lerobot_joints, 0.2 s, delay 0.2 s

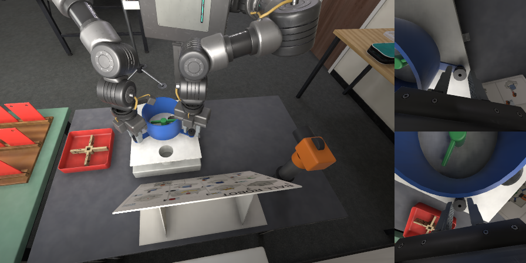R joints 110 -1 -135 81 -48 27 -156, 584 -76 128, 0 0 -100, 50 86 0, 30. L joints 101 14 -110 97 -72 8 162, 521 114 127, 0 0 -100, 18 98 0, 36. Torso joints 715. Base. Camera 906 170 667, -58 -5 -81, -16 99 5
{"right_j1.pos": 110.3, "right_j2.pos": -0.8, "right_j3.pos": -134.9, "right_j4.pos": 80.7, "right_j5.pos": -47.6, "right_j6.pos": 26.8, "right_j7.pos": -156.2, "right_grip.pos": 27, "left_j1.pos": 100.6, "left_j2.pos": 14.0, "left_j3.pos": -109.7, "left_j4.pos": 96.6, "left_j5.pos": -72.1, "left_j6.pos": 8.4, "left_j7.pos": 161.5, "left_grip.pos": 32, "t1.pos": 715.3, "forward.pos": 0.0, "left.pos": 0.0, "turn_left.pos": 0.0}

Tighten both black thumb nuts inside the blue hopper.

{"right_j1.pos": 106.3, "right_j2.pos": 1.8, "right_j3.pos": -125.8, "right_j4.pos": 78.4, "right_j5.pos": -58.1, "right_j6.pos": 22.6, "right_j7.pos": -115.6, "right_grip.pos": 0, "left_j1.pos": 104.1, "left_j2.pos": 12.9, "left_j3.pos": -115.6, "left_j4.pos": 97.9, "left_j5.pos": -66.2, "left_j6.pos": 10.4, "left_j7.pos": 116.3, "left_grip.pos": 0, "t1.pos": 714.2, "forward.pos": -0.1, "left.pos": 0.0, "turn_left.pos": 0.0}
